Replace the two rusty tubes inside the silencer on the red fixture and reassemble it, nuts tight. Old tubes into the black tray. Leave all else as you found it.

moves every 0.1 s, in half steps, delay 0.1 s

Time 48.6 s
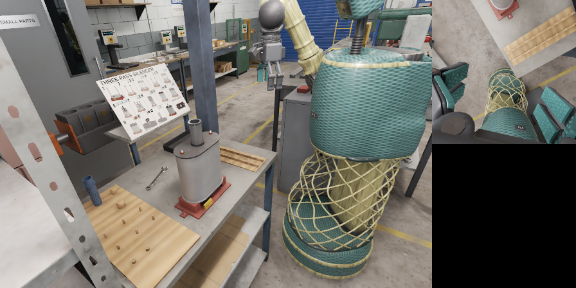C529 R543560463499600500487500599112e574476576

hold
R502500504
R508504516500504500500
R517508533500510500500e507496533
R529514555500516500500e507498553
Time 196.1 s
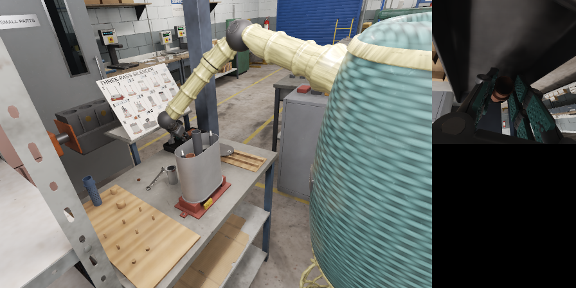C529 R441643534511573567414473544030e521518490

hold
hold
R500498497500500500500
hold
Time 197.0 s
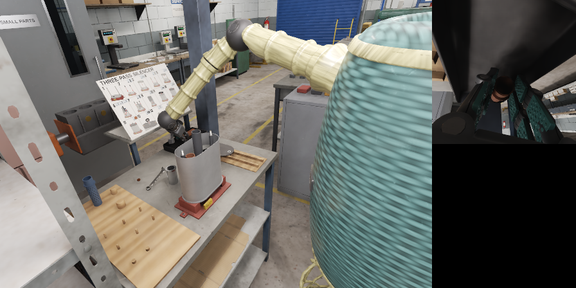C529 R441643534511573567414473544035e521518490

hold
R499494494497500500500
R498480479493500502500
R499460462493500502500
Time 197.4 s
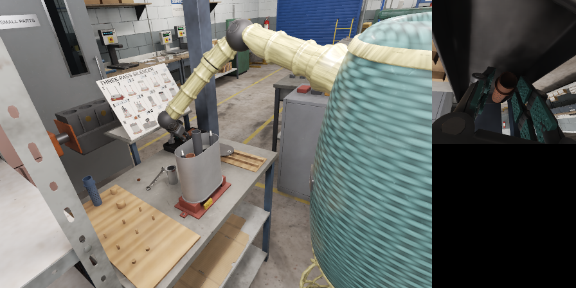C529 R441642533511574566414473544040e522517491

R495434441492500501500e521452498
R494416422492502501500e524448498
R498410410489502502500e531442499
R504412405483500502500e536444499
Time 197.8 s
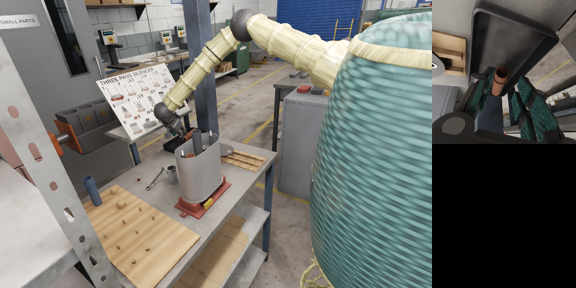C529 R440628519510579561415475546040e528505490

R509414402480502503500e540446500
R516418396480502503500e542452501
R518422393479502502500e543456503
R524426392476502502500e545462504
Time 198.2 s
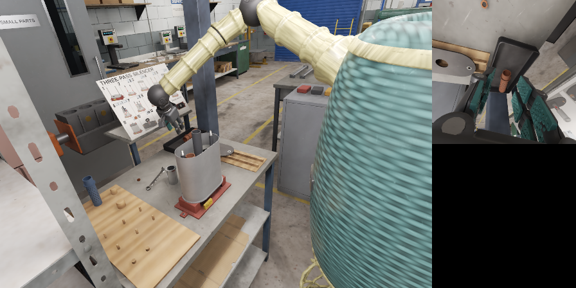C529 R442609497507586550416479549040e537494491

R529430392476502502500e546466505
R532434391476502502500e544472505
R533436390476502502500e542476504
R536438387476502502500e539480505
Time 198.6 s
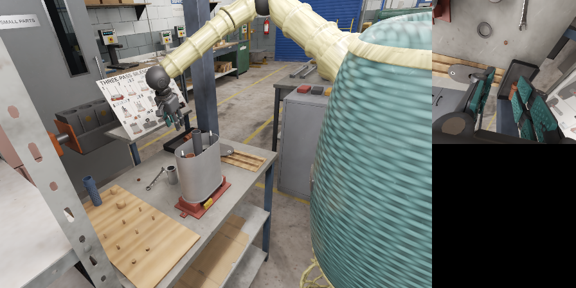C529 R448594473505594534417485553040e547487491

R538442386476502502500e536482505
R538444386478500503500e532484504
R541448386478500503500
R542452384476502502500
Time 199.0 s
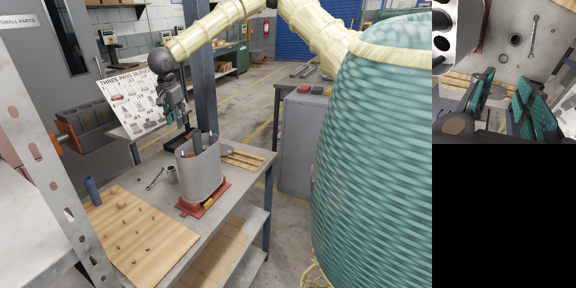C529 R457582448502598519417491555040e554483492

R544456383479502502500e515484496
R544466385482502501500e506488495
R539484402484500501500e499490492
R530504425488500499500e490496493
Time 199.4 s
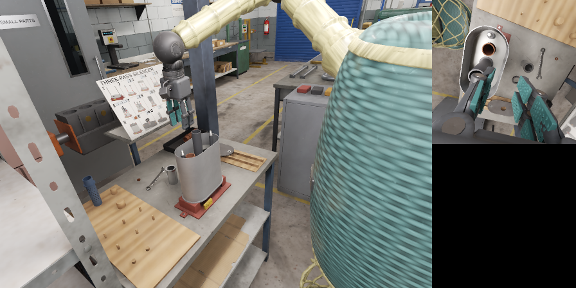C529 R466574423500600505418497557040e556479490

R517524455493500500500e486506499
R506534479494500501500
R502522494
hold
